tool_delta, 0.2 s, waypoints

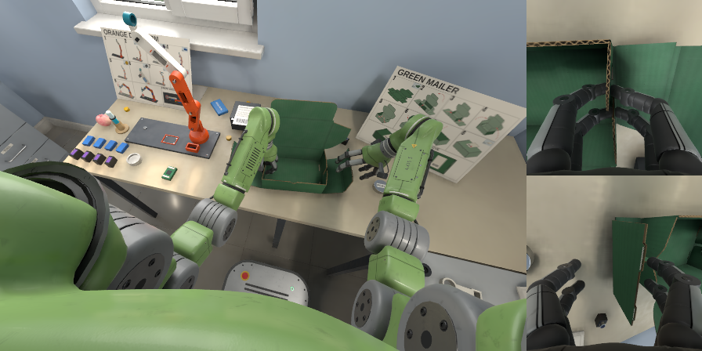R 326 654 396, -39 92 9, -92 -39 7, 94, tips 18 -55 147, 18 55 147, -18 55 147, -18 -55 147. L 2 688 425, 1 100 1, -99 0 16, 0, tips 18 -1 138, 18 -14 144, -18 -7 139, -18 7 139. Base. Camera 727, 0 87 49, 100 0 0

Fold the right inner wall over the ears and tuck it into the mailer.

R502486532500499501501t500499500i500500500m500500500r500500500 L500500503500500500500t500488492i500515494m500510495r500490495 B500500500
